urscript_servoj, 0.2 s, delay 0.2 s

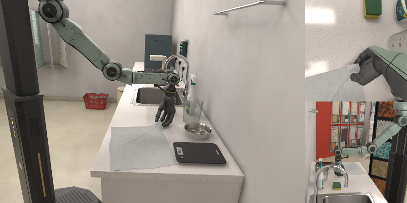R joints 43 40 51 -7 -98 -48, 453 -418 36, -73 -6 -68, 68 6 -73, 23, tips 20 35 148, 27 77 150, 5 78 149, -16 78 145. Torso joints 801. Camera -399 -1159 543, 69 65 -32, 69 -72 5
servoj([0.7547, 0.6902, 0.8932, -0.1296, -1.7021, -0.8461])
rq_move(203)
set_thumb([0.020, 0.035, 0.148])
set_index([0.027, 0.077, 0.150])
set_middle([0.005, 0.078, 0.149])
set_ring([-0.016, 0.078, 0.145])
set_torso([0.801])

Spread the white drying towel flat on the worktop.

servoj([0.7149, 0.7857, 0.7349, -0.1234, -1.6428, -0.7994])
set_middle([0.005, 0.077, 0.149])
